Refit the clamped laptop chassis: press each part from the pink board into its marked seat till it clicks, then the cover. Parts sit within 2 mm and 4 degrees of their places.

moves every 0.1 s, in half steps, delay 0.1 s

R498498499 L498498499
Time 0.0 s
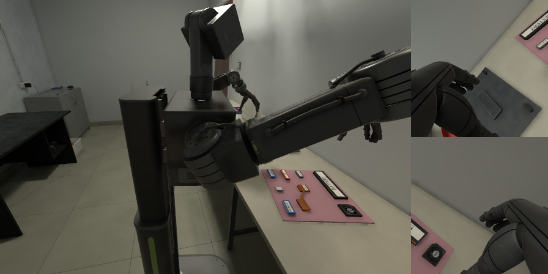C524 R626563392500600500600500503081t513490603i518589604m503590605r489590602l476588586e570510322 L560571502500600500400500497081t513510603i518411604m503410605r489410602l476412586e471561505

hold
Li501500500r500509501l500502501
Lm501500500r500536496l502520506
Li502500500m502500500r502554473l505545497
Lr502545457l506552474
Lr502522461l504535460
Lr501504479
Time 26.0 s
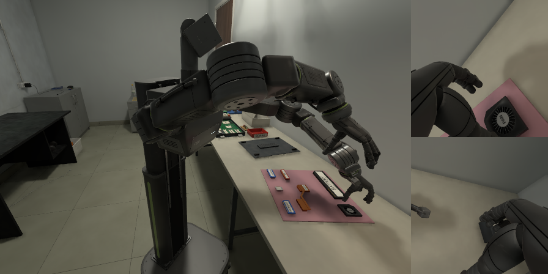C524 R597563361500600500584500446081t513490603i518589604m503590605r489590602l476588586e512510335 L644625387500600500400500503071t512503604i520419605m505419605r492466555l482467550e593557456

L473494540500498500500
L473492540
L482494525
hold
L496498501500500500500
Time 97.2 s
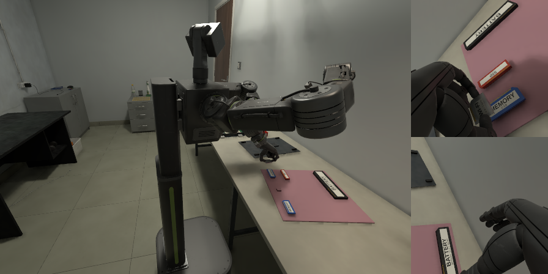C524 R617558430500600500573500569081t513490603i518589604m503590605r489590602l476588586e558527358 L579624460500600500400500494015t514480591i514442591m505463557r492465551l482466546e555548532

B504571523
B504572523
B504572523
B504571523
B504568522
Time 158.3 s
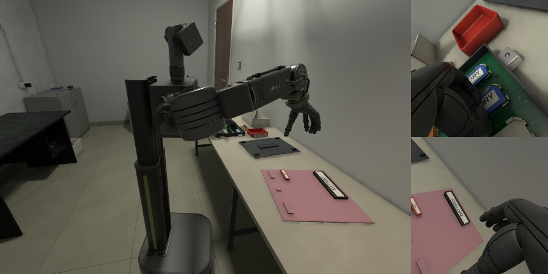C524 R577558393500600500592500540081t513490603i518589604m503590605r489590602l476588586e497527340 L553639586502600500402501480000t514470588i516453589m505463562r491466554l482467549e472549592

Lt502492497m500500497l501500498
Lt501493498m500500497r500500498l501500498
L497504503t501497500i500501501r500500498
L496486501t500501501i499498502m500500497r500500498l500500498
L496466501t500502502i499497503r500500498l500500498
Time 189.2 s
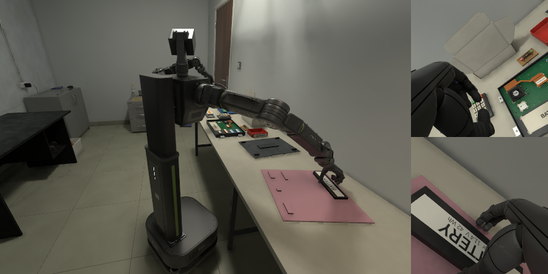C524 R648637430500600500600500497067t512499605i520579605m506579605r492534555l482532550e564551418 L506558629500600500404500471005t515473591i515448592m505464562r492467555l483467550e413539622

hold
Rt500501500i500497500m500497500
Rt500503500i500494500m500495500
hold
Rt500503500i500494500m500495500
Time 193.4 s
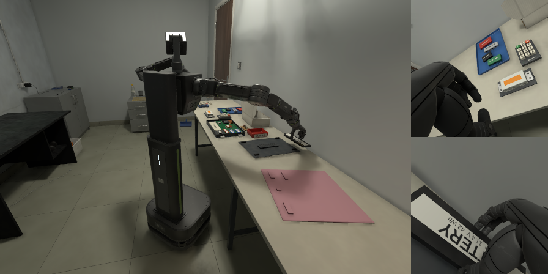C524 R649624525500600500597500523051t512505605i520569605m505569605r491535547l482535543e567548487 L460557680500600500415500447005t515473591i515448592m505464562r492467555l483467550e372539650

Rt502520498r500501500l500501499
hold
hold
hold
hold
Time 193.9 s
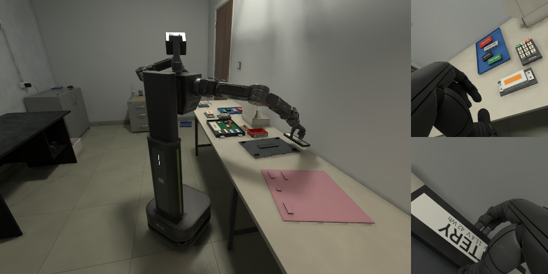C524 R649624526500600500597500523051t512505605i520569605m505569605r491536547l482536542e567548487 L460558681500600500415500447005t515473591i515448592m505464562r492467555l483467550e372539650

hold
R480496511500488500500
R463496524500476500500
R436496543500458500500
R417496558500444500500
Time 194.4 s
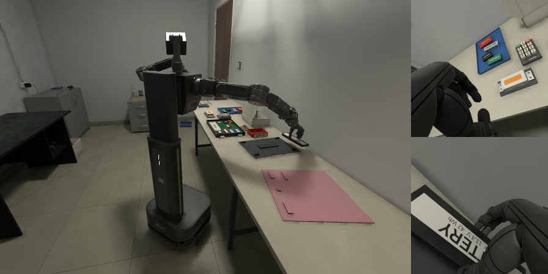C524 R646624528500600499595500531051t513505605i520569605m505569605r491536547l482536542e566547486 L460558681500600500415500447005t515473591i515448592m505464562r492467555l483467550e372539650

R403496565500434500500
R396496571502430500500
R394496572502430501500
R395496573500428502500
R394496572500428502500
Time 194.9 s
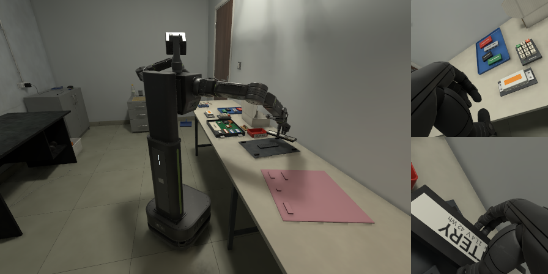C524 R627624542500600500572500569051t513505605i520569605m505569605r491536547l482536542e562545481 L460558681500600500415500447005t515473591i515448592m505464562r492467555l483467550e372539650

R395496573500428500500
R395496573502428501500
R394496572502428501500e508512506
R394498572500428502500e514516513
R394498572500428502500e517516520
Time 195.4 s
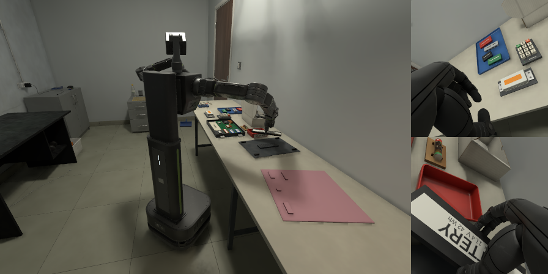C524 R606624556500600500531500595051t513505605i520569605m505569605r491536547l482536542e562545480 L460558681500600500415500447005t515473591i515448592m505464562r492467555l483467550e372539650

R395498573500428500500e522516530
R395496573500428502500
R395496573500428502500
R396496571500428502500
R396498571500428500500
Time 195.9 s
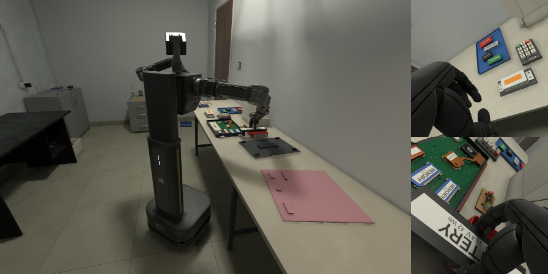C524 R586624571500600499481501598051t513505605i520569605m505569605r491536547l482536542e566548486 L460558681500600500415500447005t515473591i515448592m505464562r492467555l483467550e372539650

R396498571500428500500
R396498571500428502500
R396496571500428502500
R396496571500430502500e537516598
R396496569502430500500
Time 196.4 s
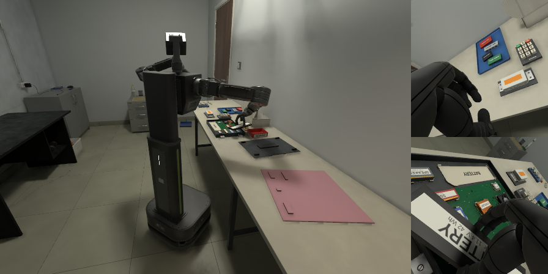C524 R563624587500600499432500574051t513505605i520569605m505569605r491536547l482536542e575552504 L460558681500600500415500447005t515473591i515448592m505464562r492467555l483467550e372539650

R397498569502430500500
R397498569500430500500
R398498571500430500500
R396496571500430502500e504516643
R396496571500430502500
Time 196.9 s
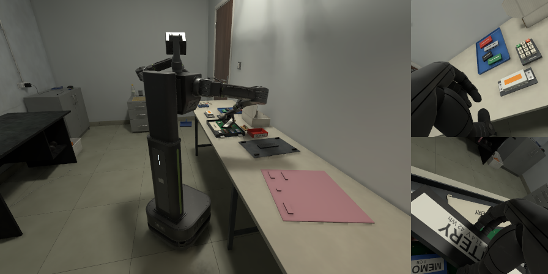C524 R543624602500600500405501533051t513505605i520569605m505569605r491536547l482536542e579556528 L460558681500600500415500447005t515473591i515448592m505464562r492467555l483467550e372539650

R397496569500430500500
R397500569500428500500
R403506565502432500500
R424524550502448501500
R452540530502468500500e465526577
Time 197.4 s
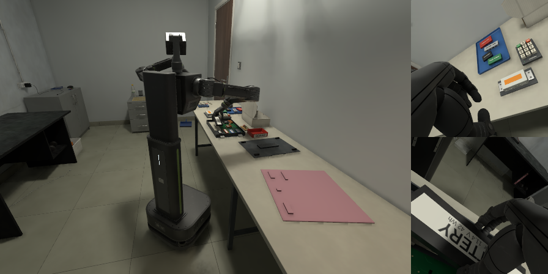C524 R523626615500600499401500485051t513505605i520569605m505569605r491536547l482536542e574561557 L459558681500600500415500447005t515473591i515448592m505464562r492467555l483467550e372539650

R476538512
hold
hold
hold
Rt500520498m501490498
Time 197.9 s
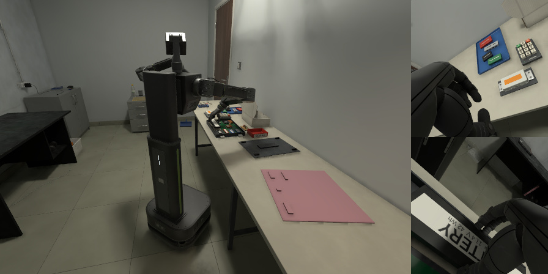C524 R520631617501600500402500479051t513505605i520569605m505569605r491536547l482536542e571563562 L460558681500600500415500447005t515473591i515448592m505464562r492467555l483467550e372539650

hold
hold
R501498498
R503498497
hold
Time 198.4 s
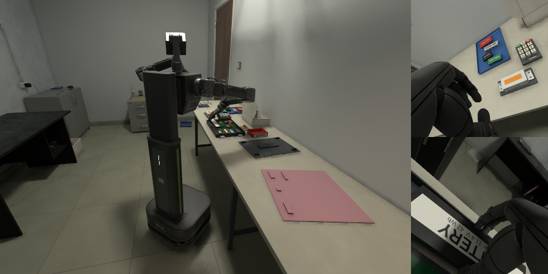C524 R520631617501600500402501479051t512505605i520568605m507569605r491536547l482536542e571563561 L459558681500600500415500447005t515473591i515448592m505464562r492467555l483467550e372539650

hold
hold
R500498498500500502500
R501500496499500504500
R503504495498502509500t502520498m499490498
R505506495497502511500
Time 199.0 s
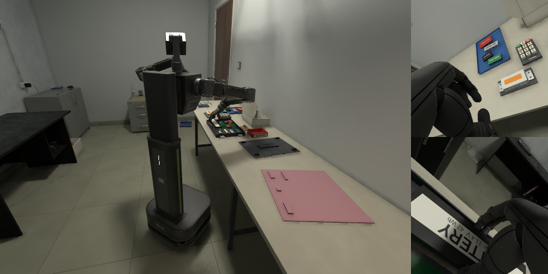C524 R520631617500600500402500479051t512505605i520568605m507569605r491536547l482536542e571563561 L459558681500600500415500447005t515473591i515448592m505464562r492467555l482467550e372539650

R505508495497504513500
R503508495
R501510496
R499512496500500502500
R500512498
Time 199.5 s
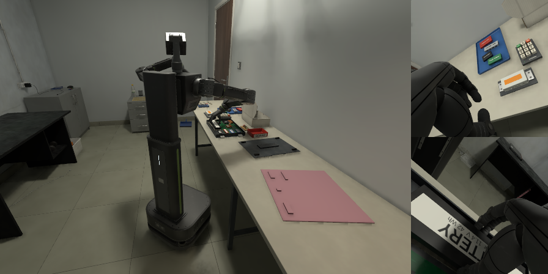C524 R521633617493600498402492481051t512505605i520568605m506569605r491536547l482536542e571566560 L460558681500600500415500447005t515473591i515448592m505464562r492467555l483467550e372539650

R500512498
R500512498t502515499i499492499m500493499
R500512498t500505500i500497500m500497500
R500496498t500499500i500501500m500501500
Rt500499500i500501500
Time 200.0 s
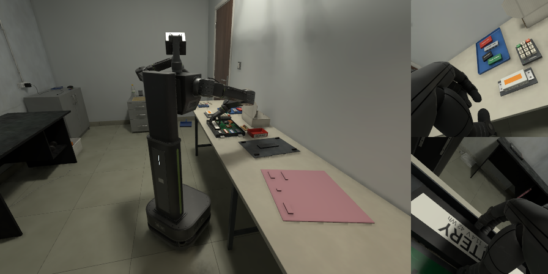C524 R521635617493600498402493481052t512505604i520569605m506570606r491536547l482536542e570567560 L459558681500600500415500447005t515473591i515448592m505464562r492467555l483467550e372539650

Rt500498501i500502500m500501500
R501496498t500498500i500502500m500502500
Rt500496500i500506500m500506500r500499501l500499501
Rt500498500r500499504l501497502
R500492498t501500500m499504500r500499503l500499503
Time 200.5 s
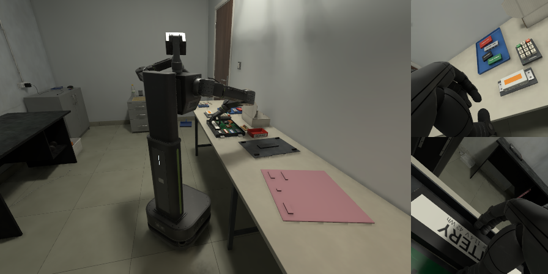C524 R521634617493600498402492481059t512502605i520573606m506573606r491536547l481535543e571567560 L459558681500600500415500447005t515473591i515448592m505464562r492467555l483467550e372539650

R500474498t500501500r500499506l501498503
R500462498l500500504
R500468498t500501500
Rr500500502l500500503
hold
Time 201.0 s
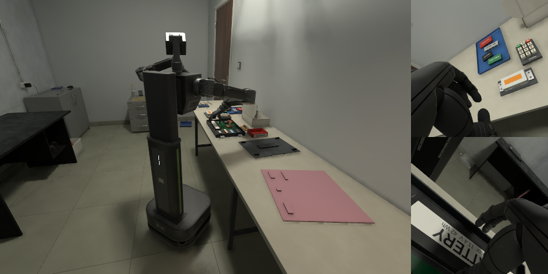C524 R521630617493600498402492481063t513501605i520576605m505577606r491534554l482533548e571565559 L459558681500600500415500447005t515473591i515448592m505464562r492467555l483467550e372539650

Rr500500501
Rl501500501
Rt500501500i500499500m500499500
R501500498502500493500t500506500i500493500m500493500
R501498498504500484500t500511500i500489500m500488500
R501498498504500484500t500511500i500489500m500488500
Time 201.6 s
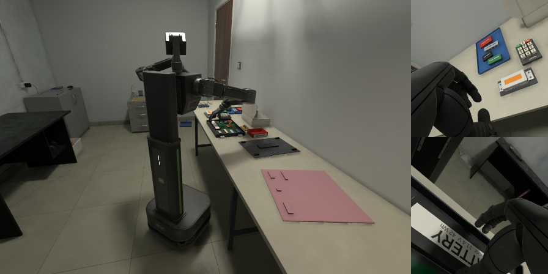C524 R521630617495600499402495481051t513507605i520571606m505571606r492534555l482533550e572564559 L460558681500600500415500447005t515473591i515448592m505464562r492467555l483467550e372539650

Rt500510500i500495500m500495500
R500504498t500503500i500495500m500495500
R500508498t500503500
R500512498m500497499
R499514496t501516497i499492499m500492498r500500498l500500499
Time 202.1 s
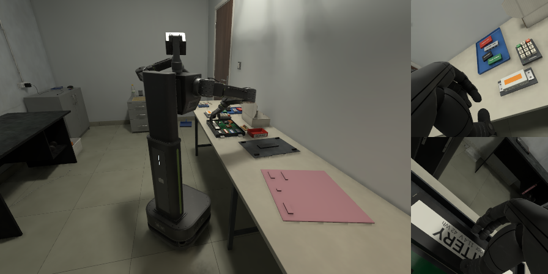C524 R521630617500600500402500481034t513515605i520562606m505562606r492534555l482533550e572564560 L459558681500600500415500447005t515473591i515448592m505464562r492467555l483467550e372539650

R499514496t500501500i500499500m500499500r500499500l500500501
R500514498t500499500i500501500m500501500r500500501
R501514498r500500501l500500501
R501514498m500502500
R501514498
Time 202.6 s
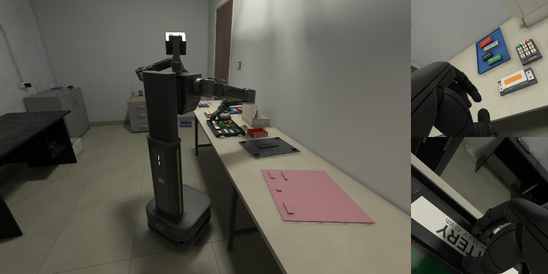C524 R521633617500600500402500481030t513519604i520561605m505561605r492534556l482533551e571565560 L459558681500600500415500447005t515473591i515448592m505464562r492467555l483467550e372539650

R501518498e496504507
R501522498t499498500
R501526498t499497500
R501532498t499497501m500501501
R502536500i499502501
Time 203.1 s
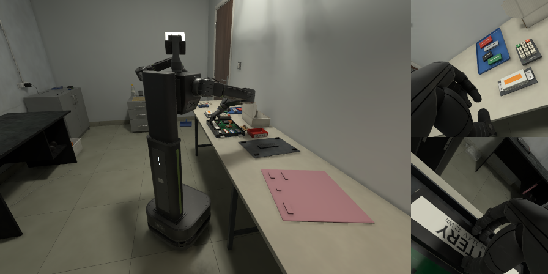C524 R521633617500600500402500481030t513517604i520560605m505560605r492534556l482533550e571565561 L459558681500600500415500447005t515473591i515448592m505464562r492467555l483467550e372539650

R504540499m500502501
R504502499i499503501m500503501
R502502501i499504501
hold
Ri500504501m500503501
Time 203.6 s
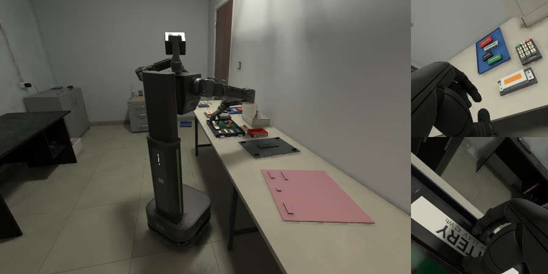C524 R521633617500600500402500481030t514519604i520562605m505562605r492534556l482533550e571565561 L460558682500600500415500447005t515473591i515448592m505464562r492467555l483467550e372539650

Rt498496501m500502501
Rt497495501
R500496498
R502474500
R502460500t497496500i500501500
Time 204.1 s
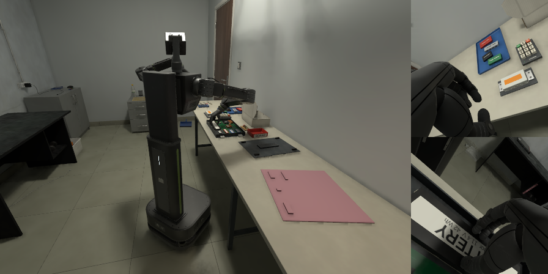C524 R521633617500600500402500481035t513516605i520564606m505563606r492534556l482533550e571565560 L459558681500600500415500447005t515473591i515448592m505464562r492467555l483467550e372539650

R500462498t500500499i500498500m500499500
Rt501502499i500497499m500498499
hold
Rt501502500 L500500498
hold
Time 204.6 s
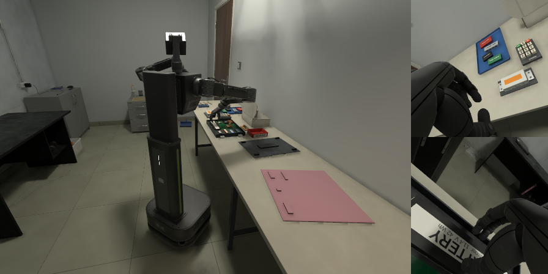C524 R521628617500600500402500481033t512516604i520561605m505562605r492534556l482533550e572563560 L459558681500600500415500447005t515473591i515448592m505464562r492467555l483467550e372539650

R501498498t500498500i500503500m500502500 L501500498
R512486491500506500500t500492500i500508500m500508500 L509504494500510500500
R530470480500512500500t500488500i500512500m500512500e517476469 L520512491500524500500
R566464459500528500500 L537524485500544500500
R602466438500544500500 L553534481500562500500
R631472420500556500500 L563540478500574500500
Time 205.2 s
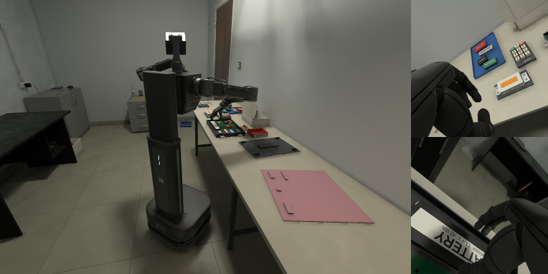C524 R527623614500600500401500490054t512506605i520573605m505573605r492534556l482533550e576559549 L463560680499600500408499460005t515473591i515448592m505464562r492467555l483467550e375540652

R643474413500562500500e525470343 L568542475500580500500
R647476412500564500500e512468347 L568544475500582498500
R647476410498564500500 L568544477500584498500
R645476413498564499500 L567544477500584498500
R645474413498564499500e490488418 L567544477500582498500e592508531
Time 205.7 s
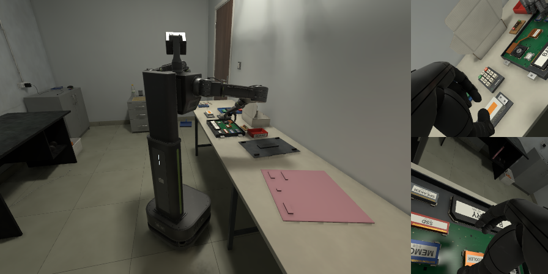C524 R553619599500600501404500528056t512505605i520574605m505574605r492534556l482533550e579554524 L475568676499600500400499510005t515473591i515448592m505464562r492467555l483467550e385543657

R645474413500564498500 L559538479501572498500e579494522
R647474410500564500500 L546530485501556498500e565484515
R646474408501566498500 L528518489502536500500e543488508
R643474411500564498500 Le526490504
R623478424500556498500
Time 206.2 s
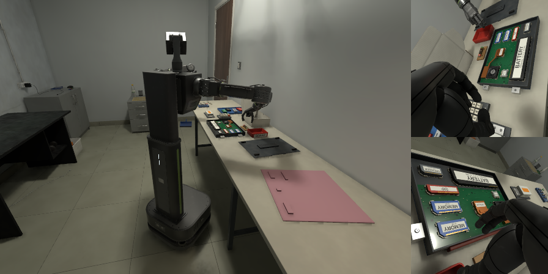C524 R583614581500600500426500568056t512505605i520574605m505574605r492534556l482533550e575550502 L487576673500600500415500553005t515473591i515448592m505464562r492467555l483467550e400543662

R597482441500544498500
R561488462500528498500
hold
R511496493
hold
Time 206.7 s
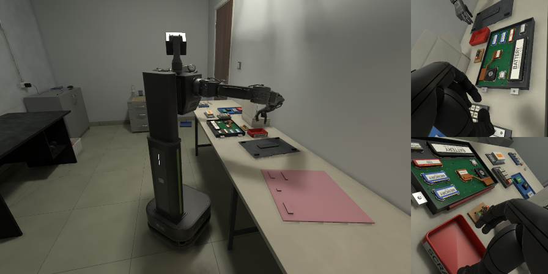C524 R602611570500600500449500586056t512505605i520574605m505574605r492534556l482533550e572549495 L487576673500600500417500556005t515473591i515448592m505464562r492467555l483467550e401542662

hold
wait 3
R494498501 L494500501
hold
hold
hold
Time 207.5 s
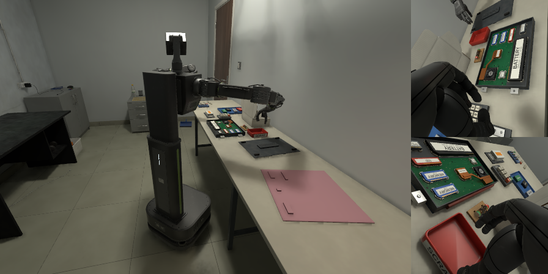C524 R602611570501600500449500586056t512505605i520574605m505574605r492534556l482533550e572549495 L487576673500600500417500556005t515473591i515448592m505464562r492467555l482467550e401542662

hold
R498500499 B500500497
B500499485
B500499467
B500499450
L499498496 B500498440
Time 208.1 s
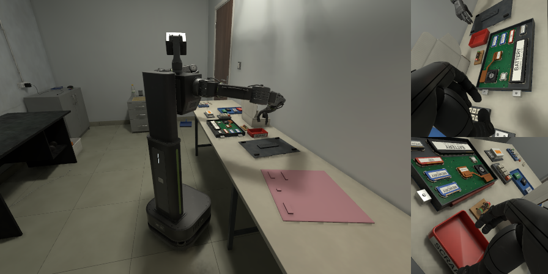C524 R603611563501600500453501588056t512505605i520574605m505574605r492534556l482533550e570549490 L492576671500600500420500559005t515473591i515448592m505464562r492467555l483467550e406542664

B500498438
R498498499 B500498443
B501498455
B501499473
hold
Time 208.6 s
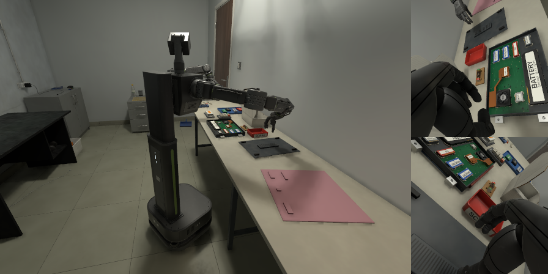C524 R605611530501600500472500596056t512505605i520574605m505574605r492534556l482533550e557549466 L519576659500600500433499574005t515473591i515448592m505464562r492467555l483467550e432542670

hold
hold
hold
hold
hold
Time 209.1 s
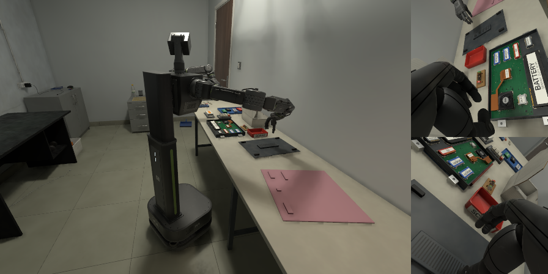C524 R605611528501600500473500596056t512505605i520574605m505574605r492534556l482533550e556549464 L520576658500600500434500576005t515473591i515448592m505464562r492467555l482467550e434542670

hold
hold
R498514500
R498530500
R498550500
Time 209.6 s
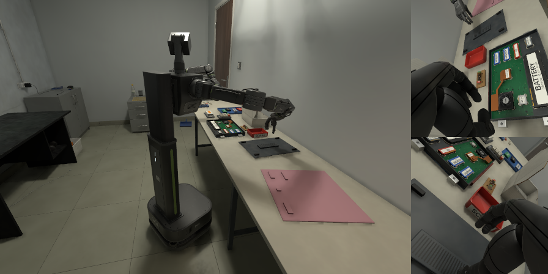C524 R605612528501600500473500596056t512505605i520574605m505574605r492534556l482533550e556549464 L520576658500600500434500576005t515473591i515448592m505464562r492467555l482467550e434542670

R498562500
R500568500500500500500
R500570502
R498570500
R499568502
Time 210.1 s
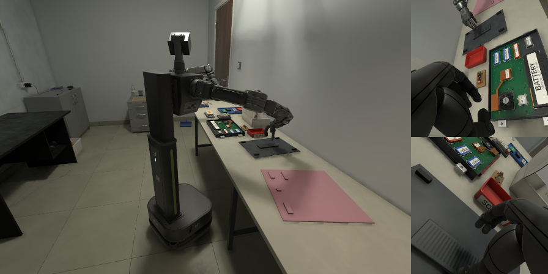C524 R605626529500600500473500596056t512505605i520574605m505574605r492534556l482533550e559552468 L520576658500600500434500576005t515473591i515448592m505464562r492467555l483467550e434542670

R498560500
R498552500
R498538499
R498526500
hold
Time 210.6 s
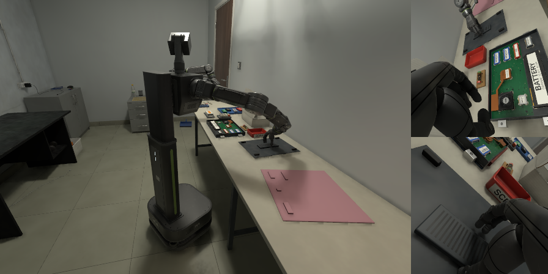C524 R605636529500600500473500596056t512505605i520574605m505574605r492534556l482533550e561555471 L520576658500600500434500576005t515473591i515448592m505464562r492467555l482467550e434542670

hold
R498500499
Rt500503500i500496500m500497500
Rt500505500i500494500m500495500
hold
Rt500504500i500495500m500495500
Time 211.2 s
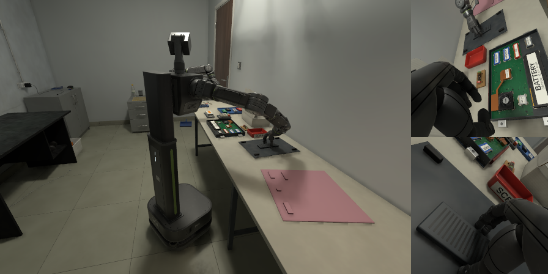C524 R605637529500600500473500596052t512507605i520571605m505572605r492534556l482533550e561555472 L520576658500600500434500576005t515473591i515448592m505464562r492467555l482467550e434542670

Rt500504500i500498500m500495500
Rt500504500i501500500m500495500
Ri500498500m500499500
Rt501510499i500495500m500497499r500500498l500500498
Rt501517497i499491499m500493498
Rt501519497m500492498r500500497l501500498
Rt501519497i499490499m500490498l501500498
R496486501r500500498
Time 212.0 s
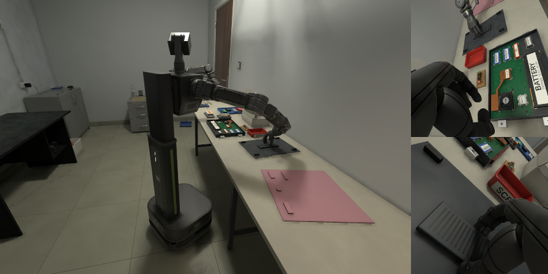C524 R605637529500600500473500596043t512511604i520567605m505567605r492534553l482533548e561556472 L520576658500600500434500576005t515473591i515448592m505464562r492467555l483467550e434542670

R496472501r500500498l500500498
R498450500r500500498l500500498
R498432500
R498422500r500500498l500501498
R496426501
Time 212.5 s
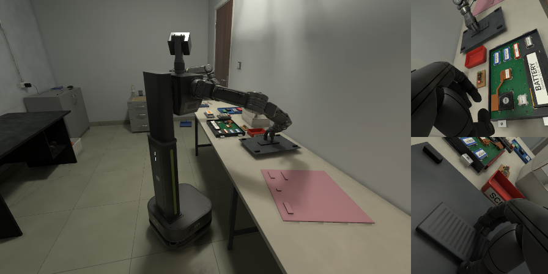C524 R605628529500600500473500596043t512511604i520567605m506567605r492533550l482533545e559553469 L520576658500600500434499576005t515473591i515448592m505464562r492467555l482467550e434542670

R498446500
R498470499r500501498l500501498
hold
hold
hold
